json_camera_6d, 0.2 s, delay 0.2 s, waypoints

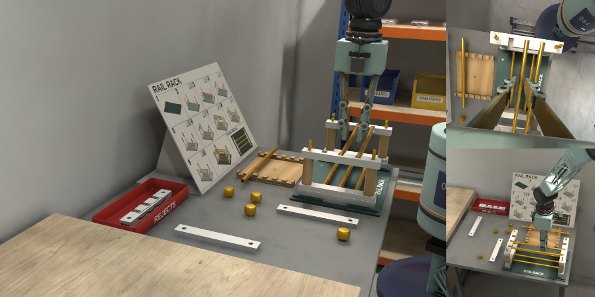R 347 -46 1338, -2 95 32, 92 15 -36, 24. Base. Camera 1316, 3 -95 -32
{"arm": {"position": [0.347, -0.046, 1.338], "rotation": [0.383, -0.291, 0.877, 0.923, 0.146, -0.355], "gripper": 0.024}, "base": [0.000, 0.000, 0.000]}

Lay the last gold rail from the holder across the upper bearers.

{"arm": {"position": [0.342, -0.068, 1.334], "rotation": [0.385, -0.284, 0.878, 0.923, 0.149, -0.356], "gripper": 0.024}, "base": [0.000, 0.000, 0.000]}
